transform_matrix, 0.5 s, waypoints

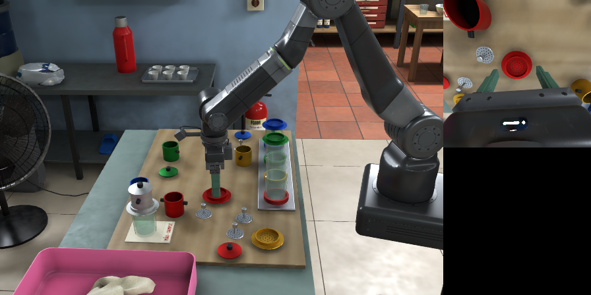R 537 168 58, -1 0 -100, 34 -94 0, 82. Base. Camera 151 1195 748, 30 -83 -47, -95 -33 -2
matrix: 0.941 0.339 -0.007 0.537 0.339 -0.941 0.002 0.168 -0.006 -0.004 -1.000 0.058; gripper: 0.082
base: 0.000 0.000 0.000

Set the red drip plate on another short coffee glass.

matrix: 0.941 0.339 -0.006 0.536 0.339 -0.941 0.001 0.169 -0.006 -0.003 -1.000 0.033
